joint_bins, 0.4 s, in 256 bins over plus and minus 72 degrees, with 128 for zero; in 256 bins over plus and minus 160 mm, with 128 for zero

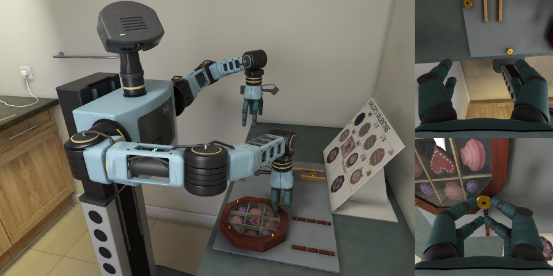R joints 90 -1 -101 72 -91 78 162, 485 72 63, 8 0 -100, 0 100 0, 18, tips 18 -17 131, 19 18 131, -19 6 127, -19 -5 127. L joints 108 94 -85 130 -76 108 -52, 322 360 224, 0 0 -100, 0 -100 0, 106, tips 19 61 131, 19 -61 131, -19 -61 131, -19 61 131. Torso joints 692. Base. Camera 544 -682 662, -33 83 -44, 94 35 -4

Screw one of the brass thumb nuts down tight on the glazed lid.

128 128 128 128 128 127 114 11 128 117 132 128 145 136 128 135 132 128 121 132 128 128 128 128 128 128 128 242 128 128 128 128 128 128 128 128 128 128 128 128 128 128 128 128
